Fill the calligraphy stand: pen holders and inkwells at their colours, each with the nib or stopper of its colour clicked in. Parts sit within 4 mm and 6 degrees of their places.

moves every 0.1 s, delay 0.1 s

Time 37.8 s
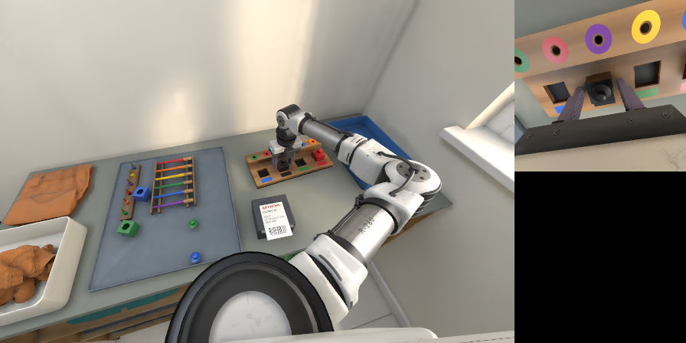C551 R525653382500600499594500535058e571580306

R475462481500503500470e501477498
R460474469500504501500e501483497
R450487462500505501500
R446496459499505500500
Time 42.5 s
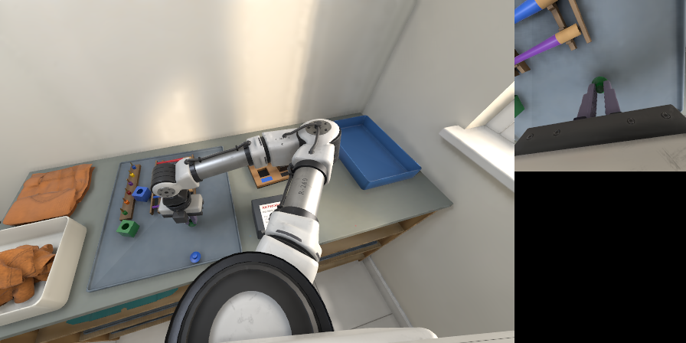C551 R446651321499600500600501508013e533575334

R456463495500505500500e454484514
R441476493499507500500e439489517
R432489492499509501500e429497514
R430496493500509501500e429501509
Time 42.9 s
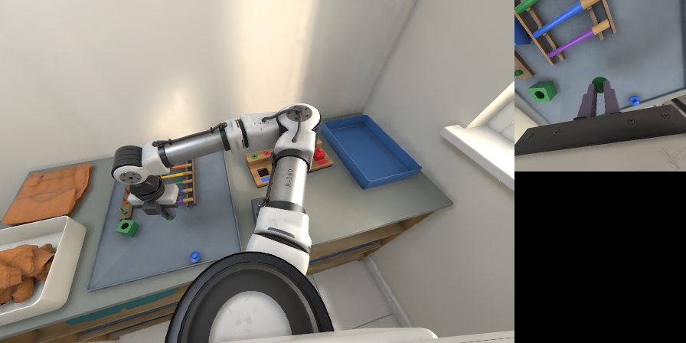C551 R427639319500600499600500500013e511571340

R433503492501508501500e431507503
R438504493501507501500e440504499
R453509495500506501500e456507497
R470512498500504501500e473506497
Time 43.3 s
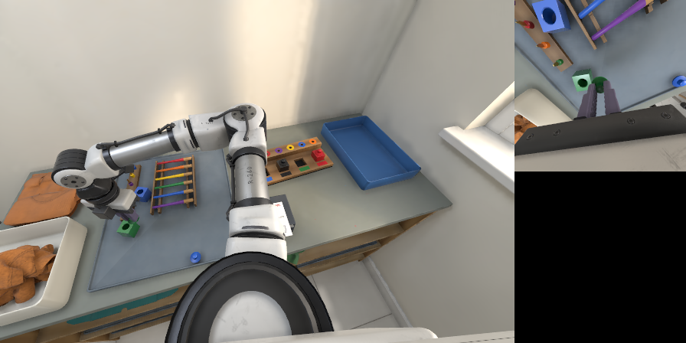C551 R404639316500600500600500490013e491573340

R486512500e487506498
R495509500
R499505500
hold
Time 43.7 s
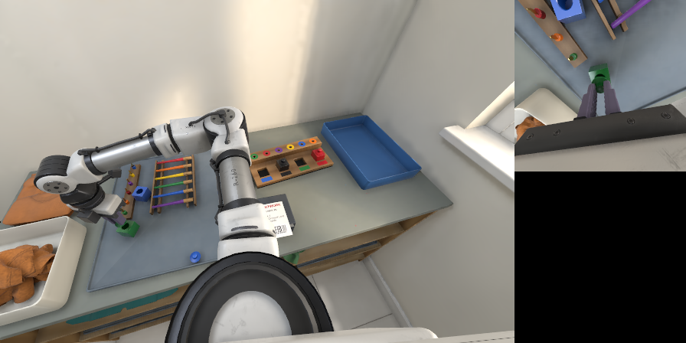C551 R396642315499600500599501487013e483574339

hold
hold
R500504500500500501500
R500507500
